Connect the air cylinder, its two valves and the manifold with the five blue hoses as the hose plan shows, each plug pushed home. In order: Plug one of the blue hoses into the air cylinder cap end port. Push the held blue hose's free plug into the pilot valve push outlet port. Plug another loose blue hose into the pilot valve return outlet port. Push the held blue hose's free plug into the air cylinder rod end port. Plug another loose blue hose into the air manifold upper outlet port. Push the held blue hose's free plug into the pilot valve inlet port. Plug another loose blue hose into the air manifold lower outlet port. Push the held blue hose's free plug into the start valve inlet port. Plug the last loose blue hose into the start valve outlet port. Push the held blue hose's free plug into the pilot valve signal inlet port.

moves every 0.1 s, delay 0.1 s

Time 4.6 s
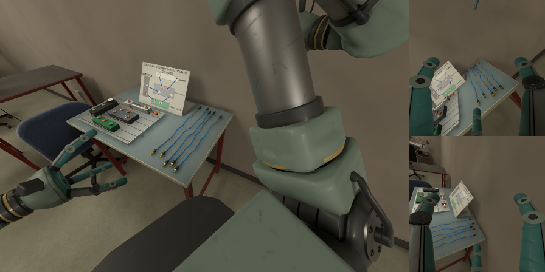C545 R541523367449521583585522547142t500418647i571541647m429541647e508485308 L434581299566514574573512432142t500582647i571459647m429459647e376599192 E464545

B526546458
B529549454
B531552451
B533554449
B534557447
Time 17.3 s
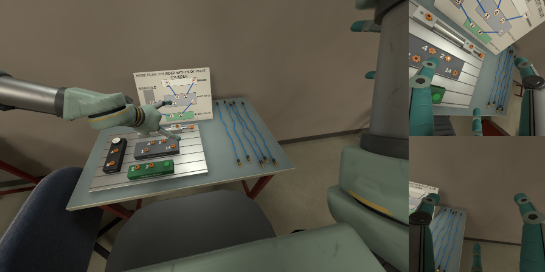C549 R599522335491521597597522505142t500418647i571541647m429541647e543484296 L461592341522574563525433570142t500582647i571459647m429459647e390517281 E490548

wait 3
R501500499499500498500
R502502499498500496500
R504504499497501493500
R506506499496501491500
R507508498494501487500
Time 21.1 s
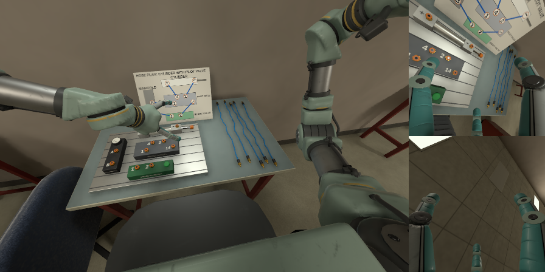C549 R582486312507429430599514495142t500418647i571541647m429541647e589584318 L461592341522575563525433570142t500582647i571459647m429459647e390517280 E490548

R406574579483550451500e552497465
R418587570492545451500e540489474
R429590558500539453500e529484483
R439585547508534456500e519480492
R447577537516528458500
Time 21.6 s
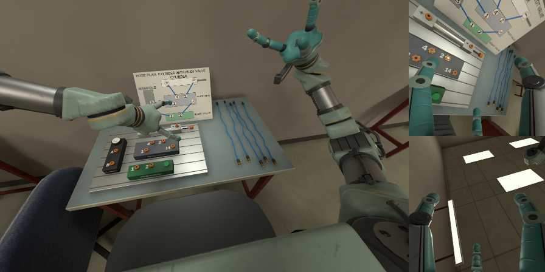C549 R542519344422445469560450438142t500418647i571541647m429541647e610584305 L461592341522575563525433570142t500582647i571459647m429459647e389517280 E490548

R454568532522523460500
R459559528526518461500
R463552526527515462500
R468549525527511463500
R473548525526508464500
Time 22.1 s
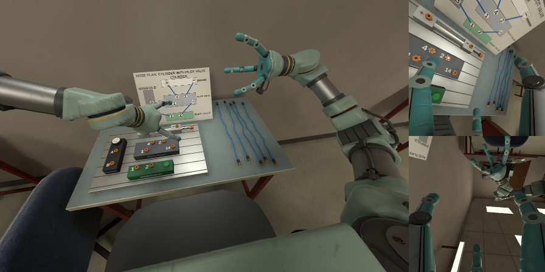C549 R522550359401505489508458410142t500418647i571541647m429541647e612575307 L461592341522575563525433570142t500582647i571459647m429459647e390517280 E490548

R477550525522505464500e485468518
R482552523517504464500
R488554519511503465500
R494554515506503467500
R499553511502503469500e480480515
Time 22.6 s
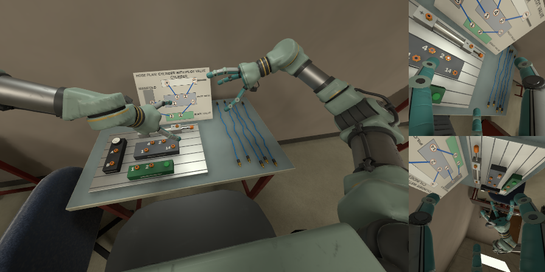C549 R515574369416555502488485402142t500418647i571541647m429541647e606563314 L462592341522575563525433570142t500582647i571459647m429459647e390517280 E490548

R503551508499504471500e481482513
R507548506498504473500e482482512
R511543505498505474500
R515538505499505475500
R517533505499505476500
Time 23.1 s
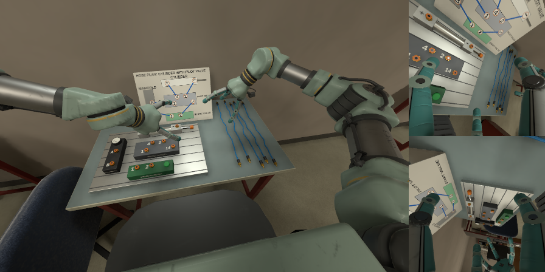C549 R518597373445584505478491403142t500418647i571541647m429541647e599555318 L462592341522574563525433570142t500582647i571459647m429459647e390517280 E490548

R519529505500505478500
R519524505501505480500e484488508
R520520505501505481500e486488506
R520516505502505483500e485487507
R520512505502505484500
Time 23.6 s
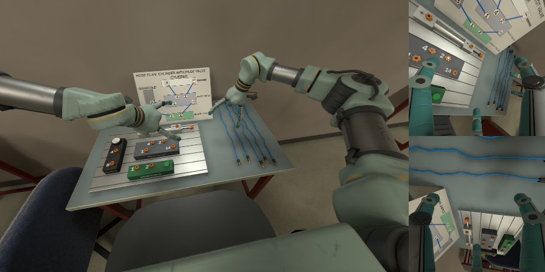C549 R527609376474596509469500405142t500418647i571541647m429541647e593550321 L462592341522575563525433570142t500582647i571459647m429459647e390517280 E490548

R519509505502504486500
R516506505502503488500
R514505504502503490500
R512503503502503492500
R510502502502502494500
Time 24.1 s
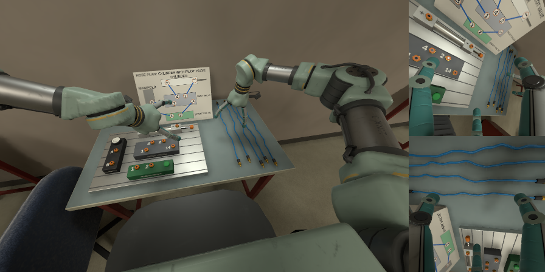C549 R535613379493599512465509407142t500418647i571541647m429541647e590546323 L462591341522574563525433570142t500582647i571459647m429459647e390517280 E490548

R507500501501501495500
hold
hold
R500499499
hold
hold
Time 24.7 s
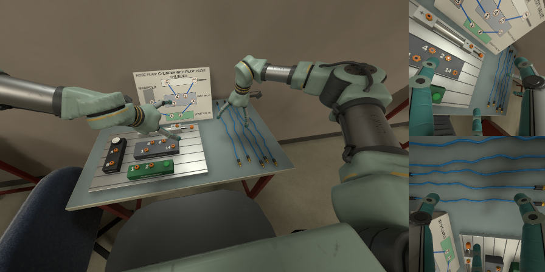C549 R538614380498599514464512407142t500418647i571541647m429541647e589545323 L462591341522574563525433570142t500582647i571459647m429459647e390517280 E490548

hold
hold
R499498498
R499497497
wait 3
R500502500t500502500i499499500m501499500 L504498499499498496500t500498500i498501500m502501500
R499505500t500510500i491495500m509495500 L508498499498496492500t500490500i491505500m509505500
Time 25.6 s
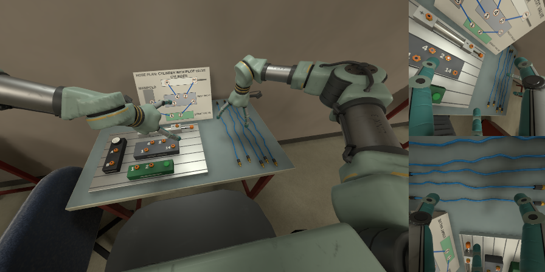C549 R537613380498599514464512407142t500418647i571541647m429541647e589545323 L462591341522574563525433570142t500582647i571459647m429459647e390517280 E490548

R498510500t500512500i490494500m510494500 L514498499496493487500t500488500i490506500m510506500
R498512500t500510500i491495500m509495500 L518498499494491484500t500490500i490506500m510506500
R498514501501499500500t500507500i491495500m509495500 L521497500493490482500t500493500i491505500m509505500
R498515501t500506500i491495500m509495500 L522496500493489481500t500494500i490505500m510506500e500517510
R498515501t500505500i491495500m509495500 L522496500493489481500t500495500i490505500m510506500e500519510
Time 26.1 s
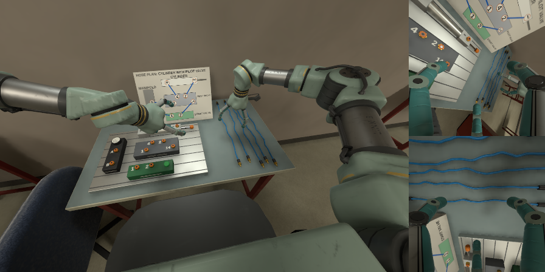C549 R537618380498599514464512407119t500432647i558534647m442534647e588547323 L468591341529574561505435576118t500568647i558467647m442467647e389522282 E490548

R498514501t500506500i491495500m509495500 L522496499493489480500t500494500i491506500m510505500e500520509
R498515501t500507500i491495500m509495500 L521497499493489480500t500493500i491506500m510506500
R498515501500499500500t500508500i491495500m509495500 L521497499493489480500t500492500i490506500m510506500
R497514501t500508500i490494499m510494499 L521497499493489481500t500492500i490506500m510506500
R497514501t500508499i490494494m510494494 L521497499494490481500t500491500i490506500m510506500
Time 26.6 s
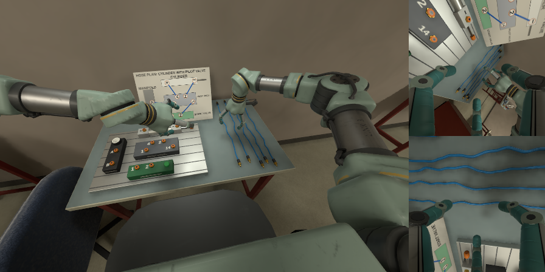C549 R536625381498599514465513407090t500443647i544526647m456526647e587552324 L477590341540570559475446581088t500557647i543475647m458476647e389530286 E490548

R498512501t500508499i490494490m510494490 L518497499495491483500t500491500i489506500m511506500
R499510500t500508499i489494487m511494487 L514498499496493487500t500491500i489506500m510506500
Rt500512493i496498494m504498494 L509498499497496492500t500488500i495503500m505503500
Rt500512491i496498496m504498496 L505499499499498496500t500488500i496502500m504502500
Rt500513488i498499498m502499498 Lt500488500
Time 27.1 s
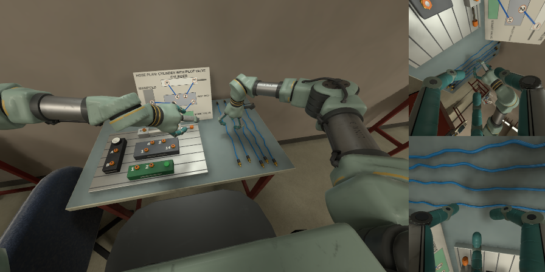C549 R535630382498599514466512407059t500455646i529517635m471517635e585555325 L484589341548565559455460580058t500545647i529483647m471483647e390539289 E490548

Rt500511496i492495495m508495495 Lt500492498i487507496m512507496
Rt500498501i499499499m501499499 Lt500497500i499501500m501500500
Rt500498499 Lt500499500
R500499499t500503496i500500501m500500501
R499504499499499499500t500511497i496498501m504498501 Lt500499500
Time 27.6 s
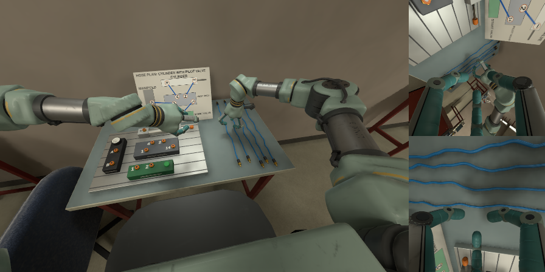C549 R535631382498599514466512407044t500467636i525514632m475514632e585555325 L485589342548564560453461579041t500531647i524486646m476486646e390540289 E490548

R499510500497498499500t500510498 Lm499500500
R499519501495497499500i496498500m504498500
R500525501493497499500t500503500i496497500m504497500
R499530501492496499500t500503498i492495496m508496496
R499530501492497499500t500499500i498499500m502499500
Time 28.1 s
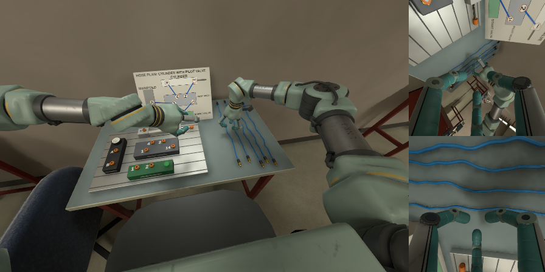C549 R535636383499600509469508405029t500479632i520512633m480512633e581559326 L485589342548564560453461579044t500530647i526485647m474485647e390540289 E490548

R499526501494497499500t500503498i494497497m506496497
R500520500t500510495i487493492m513492492
R500513499t500500501i502501501m498501501 L500498498
R501509498m494504504
R500505499500500500500
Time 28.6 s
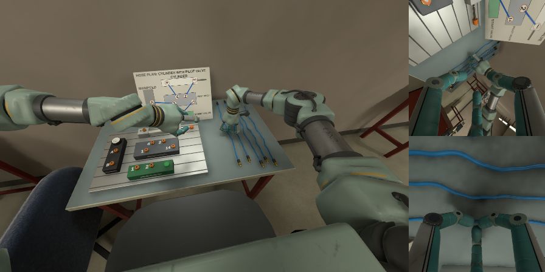C549 R535648383500600500472500404008t500485629i509506627m491505627e574566327 L485589341548564560453461579044t500530647i526485647m474485647e390540289 E490548

Ri504502502
hold
hold
R500498498
hold
hold
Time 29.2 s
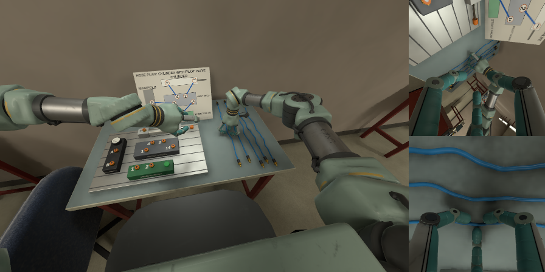C549 R535649383500600500472500404025t500479633i518510632m482510633e573567328 L485589341548564560453461579044t500530647i526485647m474485647e390540289 E490548

R500499498
R500500498
hold
R500501499
hold
R500501499
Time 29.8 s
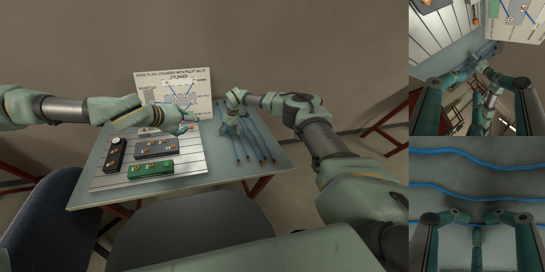C549 R535649383500600500472500404025t500480632i518510632m482511632e573567328 L485589341548564560453461579044t500530647i526485647m474485647e390540289 E490548

hold
Rt500505500i496498500m504497500
R500500498
Rt500505500
Rt500504500i496498500m504497500 L500499499
Rt500503500i496498500m504498500
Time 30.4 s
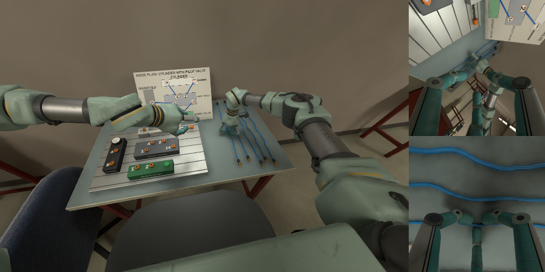C549 R535650383500600500472500404017t500484632i515508632m486508632e573567328 L485589342548564560453461579044t500530647i526485647m474485647e390540289 E490548

Rt500504500m504498500
Rt500504500i496498500m504498500
Rt500504500i496498500m504498500
R501500498t500505500i496498500m504497500
Rt500505500i496497500m505497500
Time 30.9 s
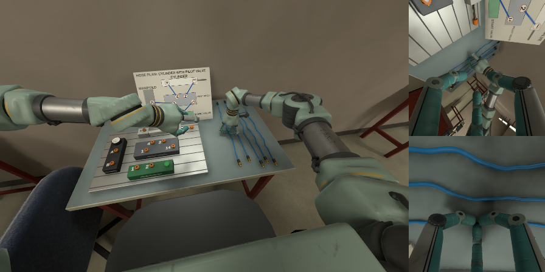C549 R535649383500600501472501404008t500489633i510506633m489507633e573567328 L485589342548564560453461579044t500530647i526485647m474485647e390540289 E490548

Rt500500499i495497500m505496499
R501501498i495497500m501498499 L501500499
R501498498i494497499 L503502499499500501500
R501494499t500503498i497499498m504498497 L506505499498499502500e510497507
R501485499t500505497i495498495m507496495 L510509499496499503500e514494510
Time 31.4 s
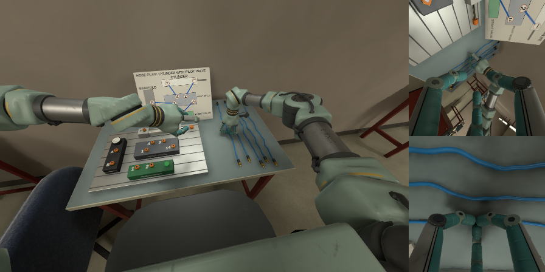C549 R535649383500600500472500404005t500489633i506503634m489506634e573567328 L485589342548564560453461580044t500530647i526485647m474485647e390540290 E490548

R500474499t500505497m508496494 L513511498495499503500e519496513
R500462497501503501500t500504498m508496495 L514512498495499504500
R500455496502506503500 L515512497495499504500
R500457494505511507500 L515513497495499504500
R499463493506514510500 L515513498495498504500
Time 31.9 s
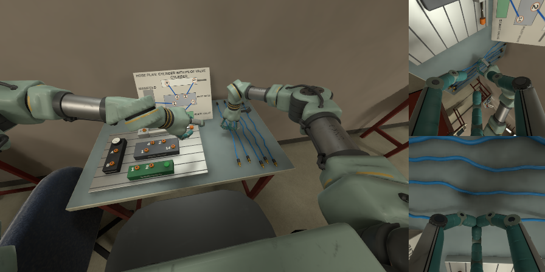C549 R535639383499600502469501405003t500491632i506503633m489506634e577560327 L490595341544570556454465581044t500530647i526485647m474485647e397539294 E490548

R499468492507517512500 L515513498495498504500
R499469493508518512500 L515513498495499504500
R499470492508519512500 L514513498495499504500
R498470492508519512500 L513513498495499504500
R497469492508519513500 L513513498495499504500
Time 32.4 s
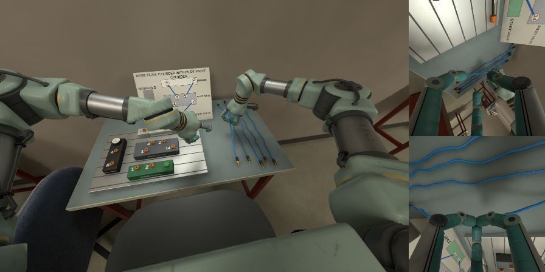C549 R534626381486598513450504414003t500491633i507503633m490506634e592555322 L496601341539576551454468583044t500530647i526485647m474485647e406539300 E490548

R497468492508518512500 L514514498495498504500
R498469494506514510500 L514514498495499504500e525502510
R499469495504510507500 L514513498495498504500e524501509
R499471497503506504500 L513513498495499504500e523502508
R498472497 L514513498495499504500
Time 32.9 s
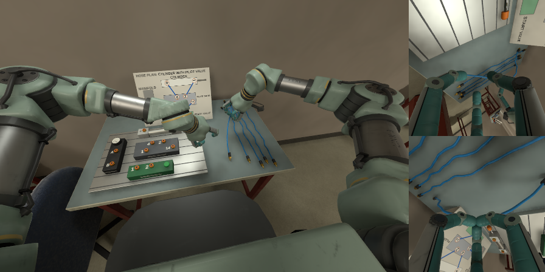C549 R533612379474592529428502431003t500491633i507503633m490506634e602554316 L502608341533583545454472584044t500530647i526485647m474485647e416540304 E490548

R498473498501502501500 L514513498495499504500
R499476498501502501500 L514513498495498504500
L514513498495498504500
R499495497500501501500 L513513498495499503500
R499503498 L511511498496499503500
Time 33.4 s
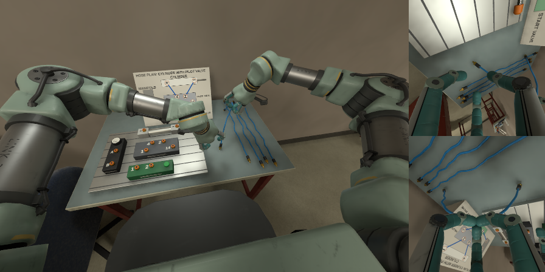C549 R533602379474591532425501434003t500491633i507503633m490506634e604549315 L509614340527588539454476586044t500530647i526485647m474485647e426541307 E490548

R499507498 L508508498497499502500
L505504498
R499502498 L502501498499500501500
R499500498501500500500 L500499498
hold
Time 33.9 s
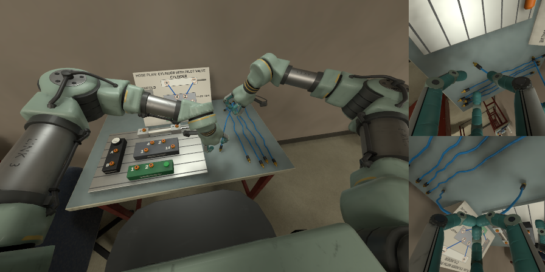C549 R533604378473591531425500434003t500491633i507503633m490506634e604550315 L512618340524590535454478586044t500530647i526485647m474485647e432543309 E490548

hold
R499498499
hold
hold
R498498499 L498498499
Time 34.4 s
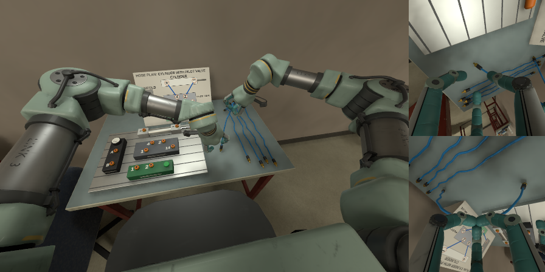C549 R533604378473591532425501434003t500491633i507503633m490506634e604551315 L512618340523591535454478586044t500530647i526485647m474485647e432543309 E490548

hold
hold
R499498499
hold
hold
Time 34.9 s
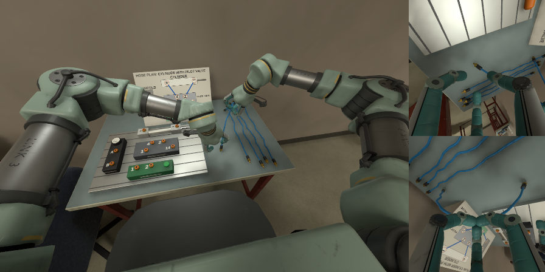C549 R533604378473591532425501434003t500491633i507503633m490506634e604550315 L512618340523591535454478586044t500530647i526485647m474485647e432543309 E490548

hold
R498496496 L497501496500501500500
R496495493 L495503492500503500500
R494492489 L493504489500504500500
R492490486 L493504488500505499500
R491489484 L493504488500505499500
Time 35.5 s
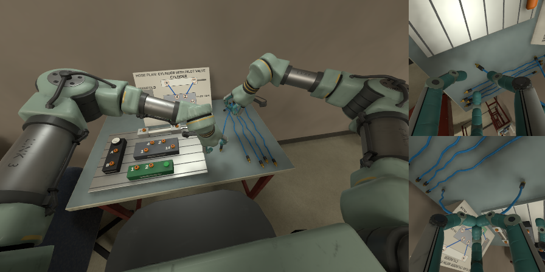C549 R532603377473591532425501434003t500491633i507503633m490506634e604550315 L511619338524591534456478587044t500530647i526485647m474485647e430543308 E490548

R491489484 L492504488500505500500
R490491484 L493504488500505500500
R491493484 L493504489500505500500
R493501487 L493505489500505500500
R495508492 L492505488500505500500
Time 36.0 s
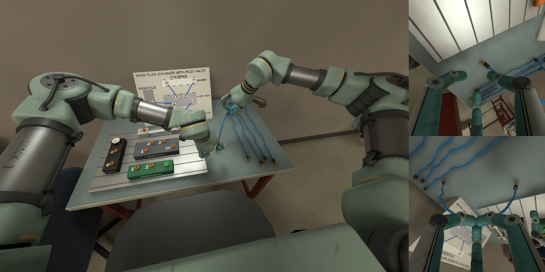C549 R528599371473591532425501434003t500491633i507503633m490506634e604548315 L508621333527591533463479590044t500530647i526485647m474485647e426545308 E490548

R497512496 L493505488500505500500
R499511498 L493504489500504500500e492500498
R499506498 L495502492500503500500
hold
hold
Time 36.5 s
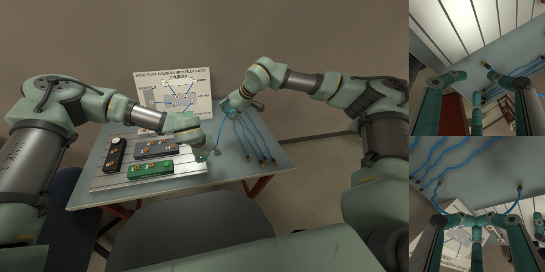C549 R527603369473591532425501434003t500491633i507503633m490506634e604550315 L505623329529591531469479593044t500530647i526485647m474485647e423545307 E490548

hold
hold
L501501503497502501500
L503502507493504503500
L506504513489506504500
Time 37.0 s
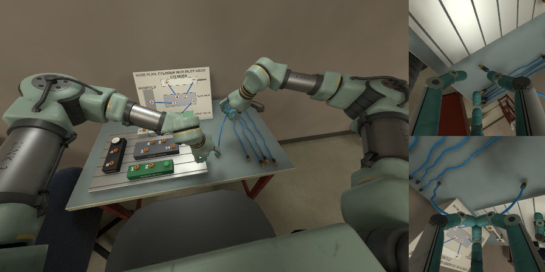C549 R527603369473591532425501434003t500491633i507503633m490506634e604550315 L505623329529591530470479593044t500530647i526485647m474485647e423545307 E490548

L509505517486507505500
L510506519483508506500
L510506519482509506500
L511506519482509506500
L510506518483509505500
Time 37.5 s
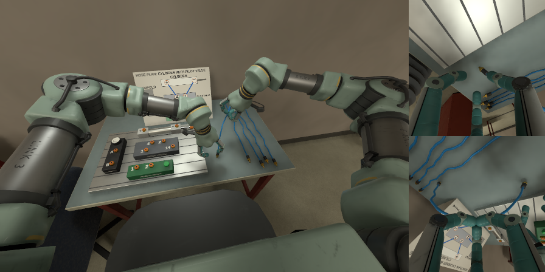C549 R527603369473591532425501434003t500491633i507503633m490506634e604550315 L509626336523597507481498598044t500530647i526485647m474485647e432546309 E490548

L509505515485508505500
L507503512488506503500
L504501507493504502500
hold
L500499499
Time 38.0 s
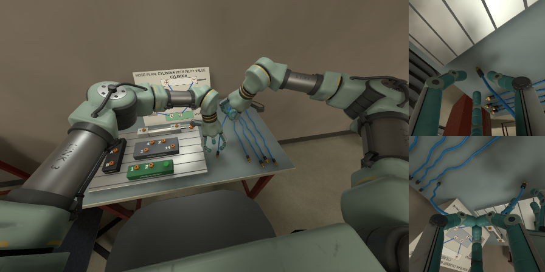C549 R527603369473591532425501434003t500491633i507503633m490506634e604550315 L512629342517597484491518598044t500530647i526485647m474485647e447551311 E490548

hold
hold
hold
L501504498t500498499i497501499m502501499
L503511498501500499500t500493498i491505497m509505497
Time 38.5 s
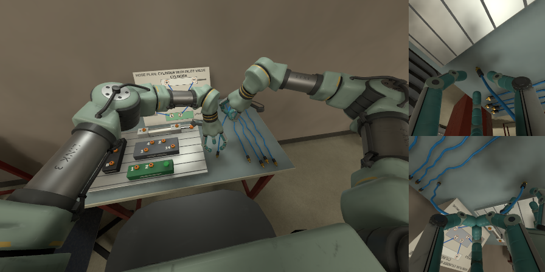C549 R527603369473591532425501434003t500491633i507503633m490506634e604550315 L512629342517597483491518598044t500530647i526485647m474485647e449552311 E490548

L505520497501499498500t500499500i497501499m502501499
L507525497501499497500t500494498i492505497m508505497
L507525496t500500501i502499501m499499501
L506521497t500497499i496502499m504502499
L504512498500500499500t500502501i504498502m497498502
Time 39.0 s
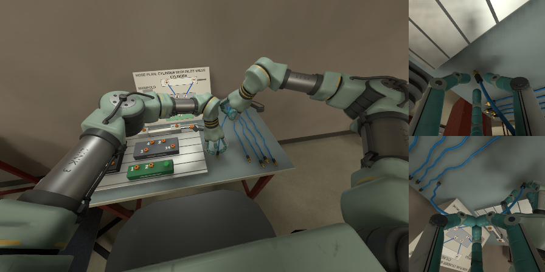C549 R527603369473591532425501434003t500491633i507503633m490506634e604550315 L515636342519597484491518598030t500525645i519489644m481489644e450558311 E490548

Lt500501501
hold
L499499498t500498501i498501501m502501501
Lt500496500i496502500m503502500
Lt500495500m504502500
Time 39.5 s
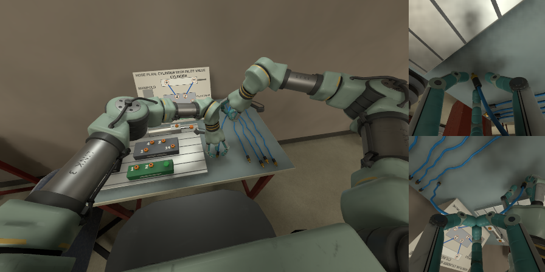C549 R527603369473591532425501434003t500491633i507503633m490506634e604550315 L516641342520597484491518598034t500525646i522488647m479488646e451560310 E490548

Lt500495500i495503500m504503500
Lt500495500m504502500
Lt500495500i496502500m504502500
Lt500495500i495503500m504502500
Lt500495500m504503500
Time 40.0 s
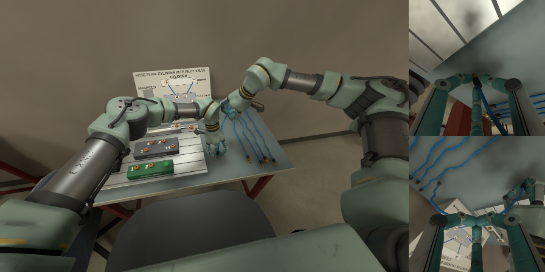C549 R527603369473591532425501434003t500491633i507503633m490506634e604550315 L516641342520597484491518598019t500517646i515491647m485491647e451561310 E490548

Lt500495500i495503500m504503500
Lt500497500i499500500m504503500
Lt500497498i495503497m504502497
Lt500491495i488507493m512507493
Lt500486492i482511488m517510488
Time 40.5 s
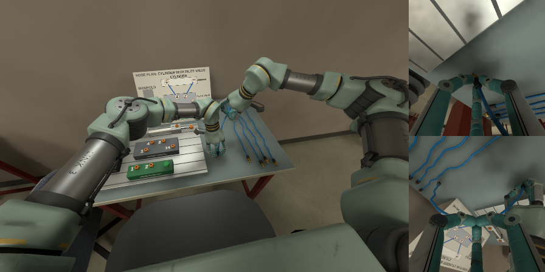C549 R527603369473591532425501434003t500491633i507503633m490506634e604550315 L516641342520597484491518598011t500513647i512493647m488493647e451560310 E490548

Lt500489494i486508491m513508492
hold
Li487508492
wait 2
Rt500501500i497500499m504498498
Rt500487509i509507508m490506509
